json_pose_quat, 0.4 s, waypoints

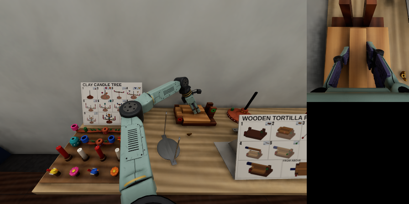R 821 -305 91, -1 -56 -83, -100 1 0, 40. Base. Camera 244 0 562, 81 0 -58, 0 -100 0
{"arm": {"position": [0.821, -0.305, 0.091], "rotation": [0.208, 0.672, -0.681, 0.203], "gripper": 0.040}, "base": [0.000, 0.000, 0.000]}

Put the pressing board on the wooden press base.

{"arm": {"rotation": [0.212, 0.674, -0.678, 0.204], "gripper": 0.057}}
